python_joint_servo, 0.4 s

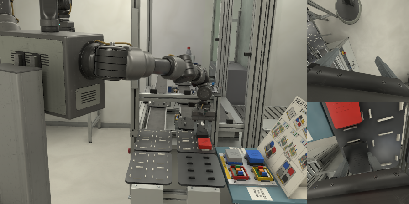R joints 83 14 -119 29 -68 23 82, 673 -330 35, 0 1 -100, -49 87 1, 55. L joints -19 142 49 126 -67 47 168, 376 293 437, 0 0 -100, 0 100 0, 110. Torso joints 935. Base. Camera -732 -928 598, 82 51 -26, 54 -84 2
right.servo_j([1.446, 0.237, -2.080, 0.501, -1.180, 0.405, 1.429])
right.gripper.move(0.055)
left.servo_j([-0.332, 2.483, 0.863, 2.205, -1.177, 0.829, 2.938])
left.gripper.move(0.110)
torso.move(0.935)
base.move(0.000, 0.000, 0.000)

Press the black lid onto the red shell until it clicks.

right.servo_j([1.526, 0.377, -1.949, 0.750, -1.262, 0.261, 1.475])
right.gripper.move(0.046)
left.servo_j([-0.330, 2.484, 0.866, 2.208, -1.175, 0.830, 2.943])
